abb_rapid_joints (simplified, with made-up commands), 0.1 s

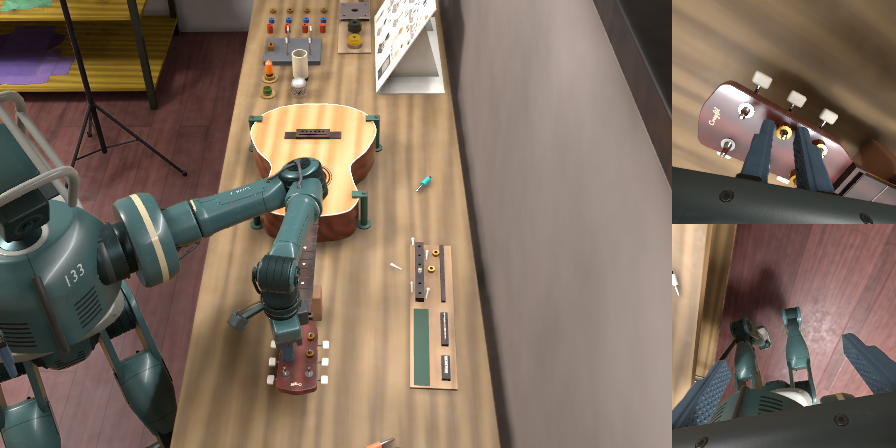R joints 155 34 -111 99 -36 102 -120, 324 -139 1132, 0 0 -100, 0 -100 0, 110. L joints -38 98 53 122 -77 99 -65, 338 363 907, 0 0 -100, -97 24 0, 21. Torso joints 249. Base. Camera 1218 15 2132, -64 34 -69, 48 88 -2
T_ROB_R: MoveAbsJ [154.9,34.0,-110.9,99.0,-36.1,101.5,-119.5], v10, fine, tool0;
T_ROB_R: g_MoveTo 110.0;
T_ROB_L: MoveAbsJ [-37.9,98.2,52.9,122.2,-76.7,98.9,-64.8], v10, fine, tool0;
T_ROB_L: g_MoveTo 20.8;
Set_torso [249.5];
Set_base [0.0,0.0,0.0];

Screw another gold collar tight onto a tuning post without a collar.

T_ROB_R: MoveAbsJ [154.9,33.9,-110.8,98.9,-36.0,101.5,-119.5], v10, fine, tool0;
T_ROB_L: MoveAbsJ [-34.8,97.4,53.9,120.2,-75.0,102.9,-61.7], v150, fine, tool0;
